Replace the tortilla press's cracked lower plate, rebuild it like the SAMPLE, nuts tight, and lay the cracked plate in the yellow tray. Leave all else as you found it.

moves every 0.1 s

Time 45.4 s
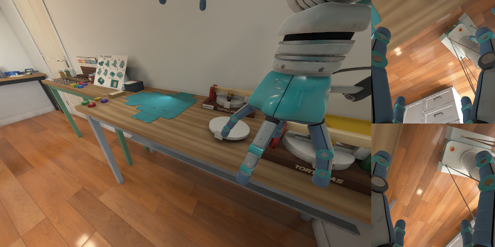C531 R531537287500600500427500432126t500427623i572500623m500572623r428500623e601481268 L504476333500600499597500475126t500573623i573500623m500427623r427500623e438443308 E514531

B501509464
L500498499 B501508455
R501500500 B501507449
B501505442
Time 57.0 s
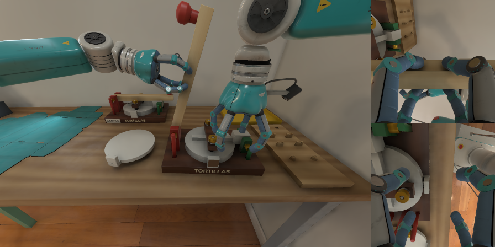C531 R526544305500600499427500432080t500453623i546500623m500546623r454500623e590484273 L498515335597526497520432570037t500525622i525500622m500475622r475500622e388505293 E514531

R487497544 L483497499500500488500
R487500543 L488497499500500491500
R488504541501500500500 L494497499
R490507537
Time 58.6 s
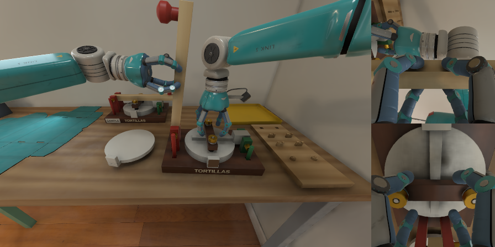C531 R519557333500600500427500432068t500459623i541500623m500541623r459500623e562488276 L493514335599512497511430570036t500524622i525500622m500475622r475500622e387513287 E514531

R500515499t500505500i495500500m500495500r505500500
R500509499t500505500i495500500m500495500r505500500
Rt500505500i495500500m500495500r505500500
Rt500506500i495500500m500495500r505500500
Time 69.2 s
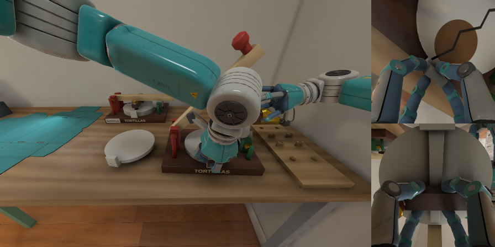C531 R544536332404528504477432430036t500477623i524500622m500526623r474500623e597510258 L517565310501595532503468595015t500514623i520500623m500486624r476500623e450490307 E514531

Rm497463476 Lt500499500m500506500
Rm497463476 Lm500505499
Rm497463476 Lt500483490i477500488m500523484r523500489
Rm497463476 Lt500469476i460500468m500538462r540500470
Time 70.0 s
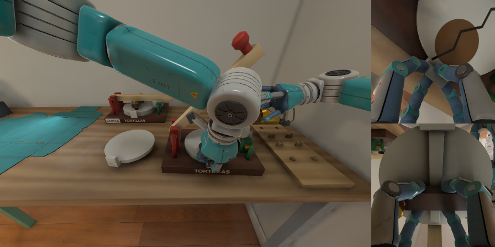C531 R544536332404528504477432430036t500477623i524500622m500526623r474500623e597510258 L517565310501595531503469595006t500511623i517500622m500492623r479500622e450490307 E514531

Rm497463476 L500490499t500465465
Rm497463476 L500484499
Rm497463476 L499482498
Rm497463476 L499482498
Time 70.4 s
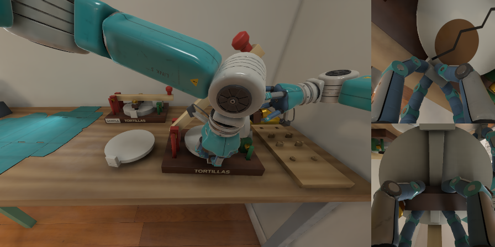C531 R544536332404528504477432430036t500477623i524500622m500526623r474500623e597510258 L517560310501595531503469595006t500511623i517500622m500492623r479500622e450487308 E514531

Rm497463476 L499487499502500500500
Rm497463476
Rm497463476
Rm497463476
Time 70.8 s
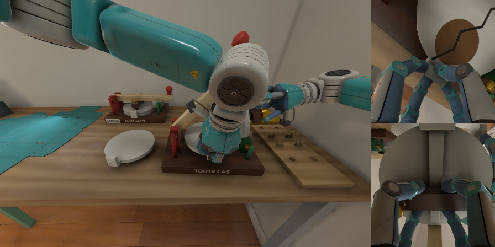C531 R544536332404528504477432430036t500477623i524500622m500526623r474500623e597510258 L517558310501595532503468595006t500511623i517500622m500492623r479500622e449485308 E514531

Rm497463475
Rm497463475
Rm497463475 L497497493501502500500
Rm497463476 L493495484500507500500
Rm497463475 L488494477500511500500
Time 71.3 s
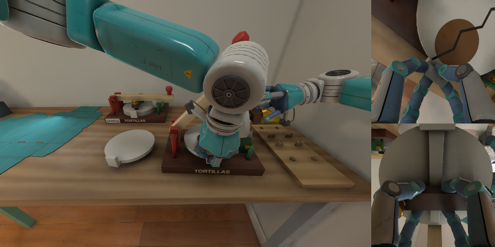C531 R544536332404528504477432430036t500477623i524500622m500526623r474500623e597510258 L516557307502595531507469595006t500511623i517500622m500492623r479500622e448485309 E514531

Rm497463475 L484494475500515499500
Rm497463475 L482493475500518499500
Rm497463475 L482493478501518500500
Rm497463475 L484493481501518500500e487490504
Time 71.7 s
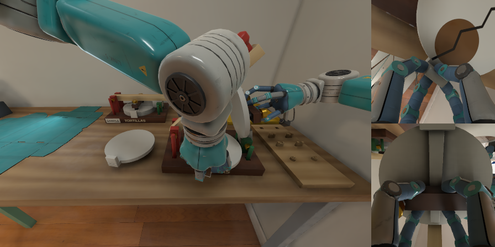C531 R544536332404528504477432430036t500477623i524500622m500526623r474500623e597510258 L508555296511595529534469589006t500511623i517500622m500492623r479500622e441483311 E514531

Rm497463475 L485493482501518500500e487489504
Rm497463475r538500474 L484492484501518500500e486490503
Rm497463475 L485491486501518500500e485490503
Rm497463475 L486491487501518500500e485489503
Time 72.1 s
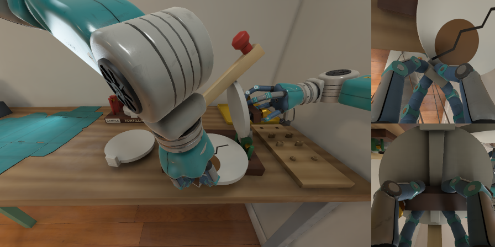C531 R544536332404528504477432430036t500477623i524500622m500526623r474500623e598510258 L502553290518595525557469576006t500511623i517500622m500492623r479500622e435478312 E514531

Rm497463475 L486490489501518500500e485488502
Rm497463475 L486489491501518499500e482486502
Rm497463475 L485488494500518499500e479484501
Rm496463475 L485486497500518499500e477482500
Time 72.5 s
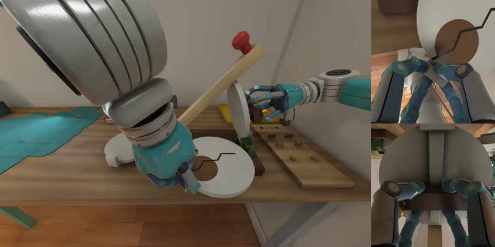C531 R544536332404528504477432430036t500477623i524500622m500526623r474500623e598510258 L496549287524595518576470557006t500511623i517500622m500492623r479500622e427472313 E514531

Rm496463475 L484485501501518499500e475479498
Rt499526486m496463476 L481484505501518499500
Rm496463475 L479481510501518499500
Rm496463475 L474480513500518499500
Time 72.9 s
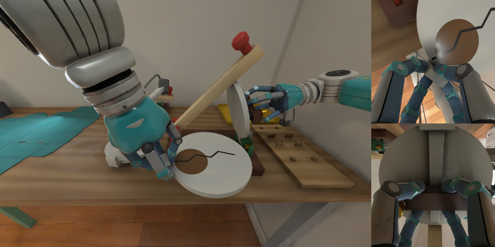C531 R544536332404528504477432430036t500477623i524500622m500526623r474500623e597510258 L487542290528595511589470534006t500511623i517500622m500492623r479500622e415462311 E514531

Rm496463475 L469480518500517499500i456501452r545501456
Rt499526486m496463476 L463481520501516499500i456501452r545501456
Rm496463475 L457485521501513499500i456501452r545501456
Rt499526486m496463476 L454490520501509499500i456501452r545501456e452484469
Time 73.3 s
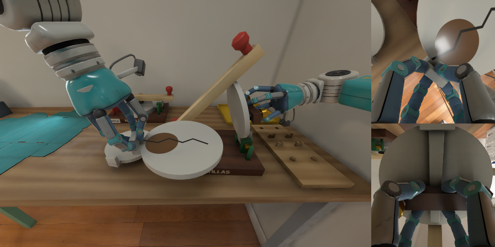C531 R544536332404528504477432430036t500477623i524500622m500526623r474500623e597510258 L472536298530595505594470516006t500511623i517500622m500492623r479500622e393450302 E514531

Rt499526486m496463476 L453494519501506499500i456501452r545501456e455489467
Rt499526486m496463476 L453497517i456501452r545501456e460496467
Rt499526486i466500479m496463476 L452500516i456501452r545502456
Rt499526486m496463476 L451503515i456501452r545502456
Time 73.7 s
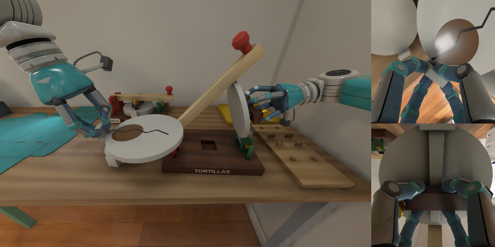C531 R544536332404528504477432430036t500477623i524500622m500526623r474500623e598510258 L451536307530595504595470511006t500511623i517500622m500492623r479500622e375447288 E514531

Rt499526486m496463476 L451506514i456501452r545502456
Rt499526486m496463476 L451507514501498500500i456502452r545502456
Rt499526486m496463476 L452508514501497500500i456502452r545502456
Rt499526486m496463476 L452509514500497499500i456502452r545502456
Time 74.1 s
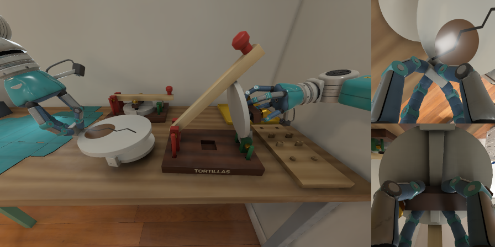C531 R544536332404528504477432430036t500477623i524500622m500526623r474500623e598510258 L427540314529595505594470514006t500511623i517500622m500492623r479500622e365449275 E514531

Rt499526486m496463476 L452510514500496499500i456502452r545502456
Rt499526486m496463476 L453512514501496499500i456502452r545502456
Rt499526486m496463476 L454513513501495499500i456502452r545502456
Rt499526486m496463476 L454515513500495499500i456502452r545502456
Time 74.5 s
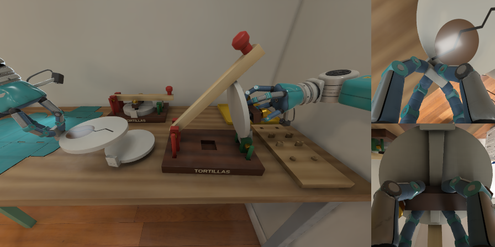C531 R544536332404528504477432430036t500477623i524500622m500526623r474500623e598510258 L406547321530595507593469521006t500511623i517500622m500492623r479500622e360451268 E514531

Rt499526486m496463476 L454517514500495500500i456502452r545502456e500504502
Rt499526486m496463476 L455519514501495500500i456502451r545502456
Rt499526486m496463476 L457521513501494499500i456502451r545502456
Rt499526486m496463476 L461525511500494499500i456502452r545502456
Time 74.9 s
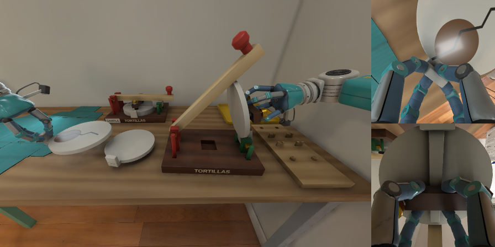C531 R544536332404528504477432430036t500477623i524500622m500526623r474500623e598510258 L387557328529595509591469529006t500511622i517500622m500492623r479500622e361455270 E514531

Rt499526486m496463476 L468527509500496500500t500464464i456502452r545502456
Rt499526486m496463476 L478525506501497500500i456502452r545502456
Rt499526486m496463476 L489519502i456502452r545502456
Rt499526486m496463476 L496510499i456502452r545502456
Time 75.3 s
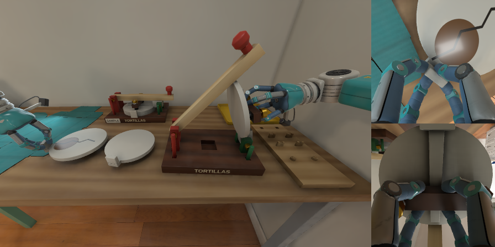C531 R544536332404528504477432430036t500477623i524500622m500526623r474500623e598510258 L379568330528595510590470532006t500511623i517500622m500492623r479500622e362462275 E514531

Rt499526486m496463476 L500503498i456502452r545502456
Rt499526486m496463476 L500498499i456502451r545502456
Rt499526486m496463476 Li456502452r545502457
Rt499526486m496463476 Li456502452r545502457
Rt499526486m496463476 L500499499500500500500t500478485i471502481m500529477r529502483
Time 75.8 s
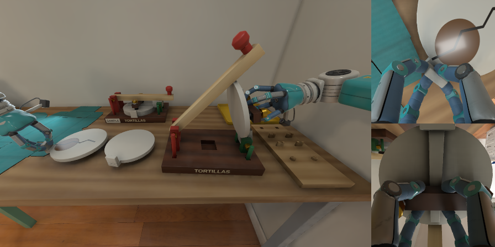C531 R544536332404528504477432430036t500477623i524500622m500526623r474500623e598510258 L379568331529595511590470532006t500511622i517500622m500492623r479500622e362463276 E514531

Rt499526486i467500479m496463476 Lt500499500i499500500m500501500r501500500
Rt499526486m496463476 L500498498t500502500i501500500m500499500r499500500
Rt499526486m496463476 Lt500503500i502500500m500498500r498500500
Rt499526486m496463476 Lt500503499i502500499m500497499r498500499
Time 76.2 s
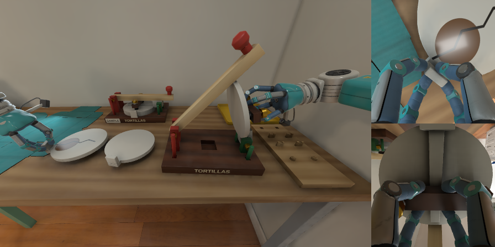C531 R544536332404528504477432430036t500477623i524500622m500526623r474500623e597510258 L379568331528595510590470532011t500514623i520500623m500489623r476500622e362463276 E514531

Rt499526486m496463476 Lt500509499i507500500m500488499r493500500
Rt499526486m496463476 Lt500520499i518500500m500478500r482500500
Rt499526486m496463476 Lt500524500i520500501m500475501r480500501
Rt499526486m496463476 Lt500515500i513500500r487500500
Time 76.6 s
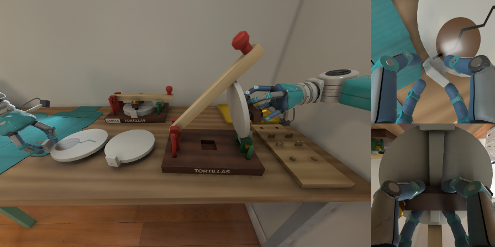C531 R544536332404528504477432430036t500477623i524500622m500526623r474500623e597510258 L379568330529595510590470532046t500532623i533500623m500472623r463500623e362463276 E514531

Rt499526486m496463475 Li505500500m500490500r496500500
Rt499526486m496463476 Lr503500500
Rt499526486m496463476 Lr505500500
Rt499526486m496463476
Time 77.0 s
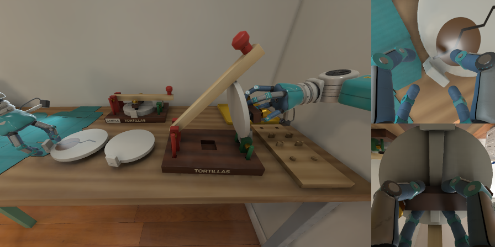C531 R544536332404528504477432430036t500477623i524500622m500526623r474500623e598510258 L379568330529595510590470532062t500538623i538500623m500463623r460500623e362463276 E514531

Rt499526486m496463476
Rt499526486m496463476
Rt499526486m496463476
Rt499526486m496463476
Rt499526486m496463476
Rt499526486m496463476 L499493499
Rt499526486m496463475 L498482498
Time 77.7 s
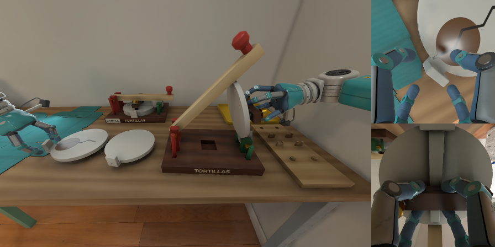C531 R544536332404528504477432430036t500477623i524500622m500526623r474500623e598510258 L379568330529595510590470532062t500538623i538500623m500462623r462500623e362463276 E514531

Rt499526486m496463475 L500474496500498500500
Rt499526486m496463475 L505470493500495499500
Rt499526486m496463476 L514474491500492499500
Rt499526486m496463476 L525483488500487500500
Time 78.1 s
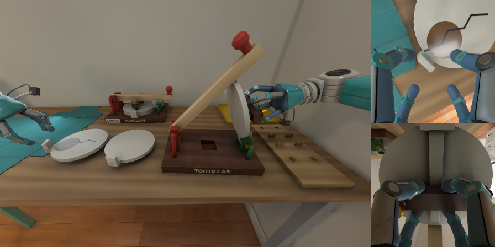C531 R544536332404528504477432430036t500477623i524500622m500526623r474500623e598510258 L381556328528595513587469538062t500538623i538500623m500462623r462500623e360456269 E514531

Rt499526486m496463475 L533491487500484500500
Rt499526486m496463475 L537495486500483499500
Rt499526486m496463475 L537498485500483499500
Rt499526486m496463475 L537500485500483499500
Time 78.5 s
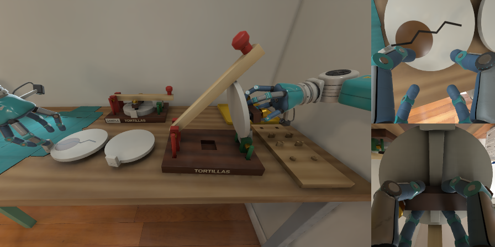C531 R544536332404528504477432430036t500477623i524500622m500526623r474500623e597510258 L397554323524595519575469558062t500538623i538500623m500462623r462500623e359453267 E514531

Rt499526486m496463475 L538501486500483499500
Rt499526486m496463476 L538501487500483499500e503508510
Rt499526486m496463475 L538501486500483499500e503511512
Rt499526486m496463475 L538502486500483500500e506513518
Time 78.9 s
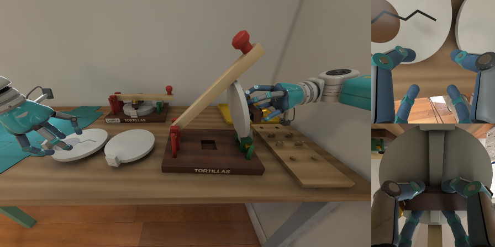C531 R544536332404528504477432430036t500477623i524500622m500526623r474500623e598510258 L413555318519595525558468575062t500538623i538500623m500462623r462500623e361455271 E514531

Rt499526486m496463475 L538501487500482500500e512516524
Rt499526486m496463476 L539502487500482500500e515517528
Rt499526486m496463475 L539501487500482500500
Rt499526486i467499479m496463476 L538502487500482500500
